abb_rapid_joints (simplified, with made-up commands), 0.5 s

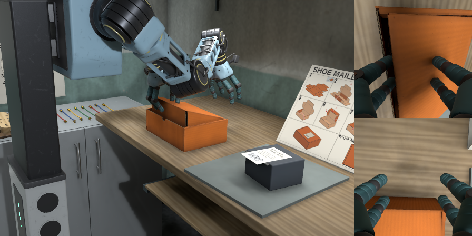R joints 46 -7 -38 70 11 -95 126, 584 1 1017, 33 0 -94, 3 -100 1, 74, tips 19 -44 131, 19 46 131, -19 47 131, -19 -45 131. L joints 65 43 -90 128 47 -87 -95, 388 100 992, 30 -1 -95, 95 -2 30, 52, tips 19 34 131, 19 -34 131, -19 -33 131, -19 35 131. Torso joints 830. Base. Camera -338 -1060 1376, 53 79 -31, 83 -55 1
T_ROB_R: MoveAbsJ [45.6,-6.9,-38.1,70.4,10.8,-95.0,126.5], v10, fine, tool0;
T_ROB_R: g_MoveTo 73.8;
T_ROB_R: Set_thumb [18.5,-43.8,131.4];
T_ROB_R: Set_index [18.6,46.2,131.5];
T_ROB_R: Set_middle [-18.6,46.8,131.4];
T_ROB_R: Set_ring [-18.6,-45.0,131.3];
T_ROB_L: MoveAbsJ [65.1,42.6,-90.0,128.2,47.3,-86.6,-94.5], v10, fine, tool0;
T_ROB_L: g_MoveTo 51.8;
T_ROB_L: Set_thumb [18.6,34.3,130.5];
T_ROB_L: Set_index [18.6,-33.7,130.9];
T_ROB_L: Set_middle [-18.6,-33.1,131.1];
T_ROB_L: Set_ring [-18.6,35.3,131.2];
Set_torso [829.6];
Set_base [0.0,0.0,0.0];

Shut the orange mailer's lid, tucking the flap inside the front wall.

T_ROB_R: MoveAbsJ [37.7,15.1,-32.4,100.2,27.7,-111.7,96.2], v300, fine, tool0;
T_ROB_R: g_MoveTo 46.6;
T_ROB_R: Set_thumb [18.5,-30.1,131.4];
T_ROB_R: Set_index [18.6,32.0,131.4];
T_ROB_R: Set_middle [-18.6,32.4,131.4];
T_ROB_R: Set_ring [-18.6,-30.8,131.3];
T_ROB_L: MoveAbsJ [62.5,41.6,-91.2,123.7,49.9,-84.0,-96.8], v60, fine, tool0;
T_ROB_L: g_MoveTo 33.3;
T_ROB_L: Set_thumb [18.7,26.2,129.6];
T_ROB_L: Set_index [18.6,-21.5,128.8];
T_ROB_L: Set_middle [-18.6,-22.1,129.1];
T_ROB_L: Set_ring [-18.6,22.1,129.3];
Set_base [-0.1,0.1,0.0];
